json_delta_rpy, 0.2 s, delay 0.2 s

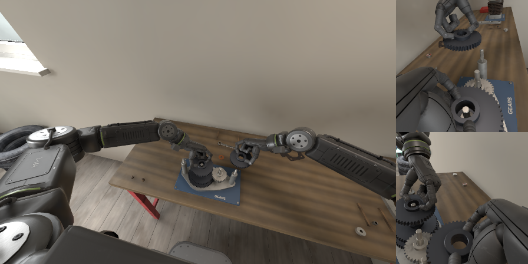R 458 -72 977, -37 37 -85, 71 70 0, 20, tips 14 17 92, 14 61 92, 5 38 52, -9 36 47, -18 35 43. L 417 71 933, -42 -30 -85, -58 81 0, 20, tips 15 -17 92, 15 -61 92, 5 -38 53, -9 -36 47, -18 -35 43. Base. Camera 133 19 1427, 67 16 -72, 23 -97 0

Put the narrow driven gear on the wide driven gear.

{"right": {"grip": 0.06}, "left": {"position": {"x": -1.0, "y": 0.4, "z": -7.7}, "grip": 0.05}}
